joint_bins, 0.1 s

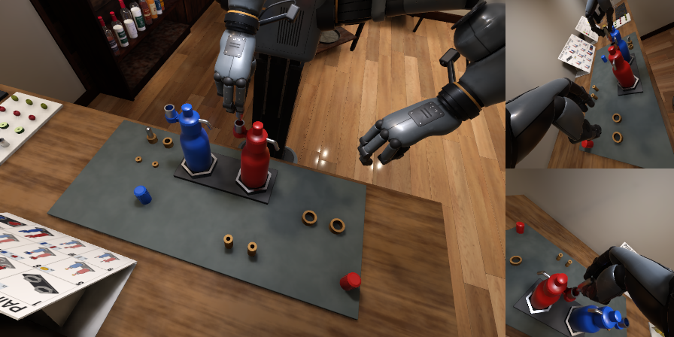R joints 148 51 -119 125 96 -53 96, 506 14 323, 0 0 -100, 100 -1 0, 9, tips 17 36 123, 25 63 124, 6 60 124, -13 42 57. L joints 113 100 -101 104 134 -64 -40, 538 319 308, 0 0 -100, -51 86 0, 38, tips 17 -20 123, 26 -74 125, 6 -74 125, -13 -40 67. Torso joints 720. Base. Camera 910 147 704, -54 -13 -83, -28 96 4

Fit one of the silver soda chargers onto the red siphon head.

128 128 127 130 125 129 131 0 128 128 128 128 128 128 128 128 128 128 128 128 128 128 128 128 128 128 128 99 128 128 128 128 128 128 128 128 128 128 128 128 128 128 128 128
